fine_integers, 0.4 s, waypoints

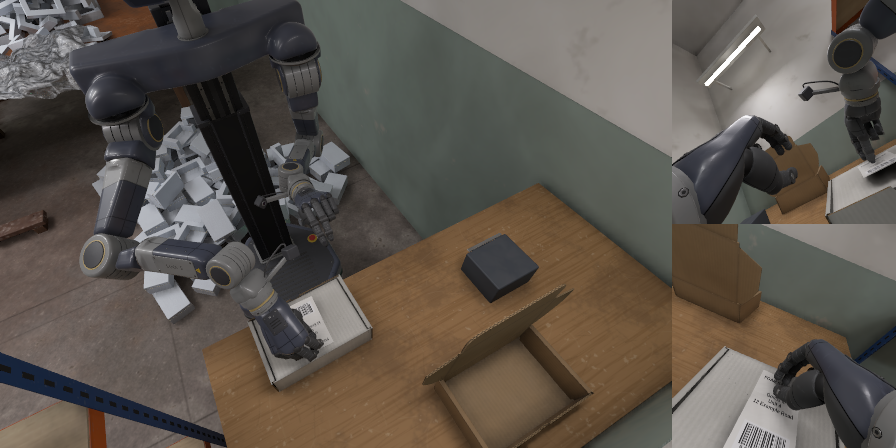R 637 -36 927, 9 33 -94, 100 0 10, 5, tips 15 37 125, 24 56 125, 6 57 125, -10 40 66, -21 39 59. L 475 78 1013, 91 2 -40, -40 -1 -91, 26, tips 15 -26 124, 24 -67 126, 7 -67 125, -10 -40 66, -22 -39 59. Base. Camera 905 -52 1643, -57 21 -79, 45 89 -8
63738,-3577,92692,-20640,-20956,-4498,475,1508,3672,12466,2355,5636,12509,630,5659,12468,-963,4047,6599,-2132,3918,5937,47536,7797,101314,-15211,14895,-9661,2622,1541,-2602,12433,2407,-6720,12553,661,-6727,12534,-1018,-3988,6574,-2175,-3917,5917,0,0,0

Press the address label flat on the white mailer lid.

63589,-3463,91148,-21682,-21881,-4215,1483,1510,3694,12461,2345,5635,12509,719,7718,13244,-965,4049,6614,-2110,3922,5875,47655,7827,101252,-15225,14911,-9644,2631,1554,-2609,12434,2405,-6726,12551,664,-6733,12531,-1023,-3979,6566,-2145,-3906,5874,9,18,-2
